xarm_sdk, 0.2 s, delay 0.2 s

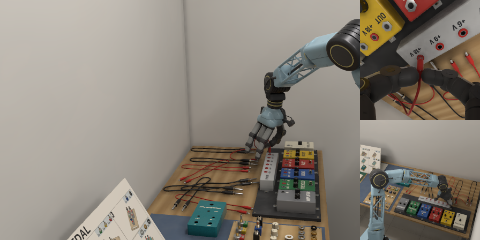R 663 -261 95, 14 -11 -98, 51 86 -3, 2, tips 0 -14 158, 30 94 177, 0 12 161, -30 94 177. Base. Camera 241 1500 722, 41 -87 -27, -91 -41 -5
arm.set_servo_cartesian([663.4, -261.0, 94.8, -178.4, 10.1, 149.8])
arm.set_gripper_position(13)
arm.move_thumb(0.0, -13.7, 158.4)
arm.move_index(30.3, 93.9, 176.6)
arm.move_middle(0.0, 11.8, 160.7)
arm.move_ring(-30.3, 93.8, 176.6)
base.move(0.0, 0.0, 0.0)

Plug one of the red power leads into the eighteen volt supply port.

arm.set_servo_cartesian([663.3, -260.6, 82.9, -178.2, 7.4, 149.8])
arm.set_gripper_position(0)
arm.move_thumb(0.0, 0.2, 149.5)
arm.move_index(30.3, 94.9, 176.6)
arm.move_middle(0.0, -10.1, 146.6)
arm.move_ring(-30.3, 94.9, 176.6)
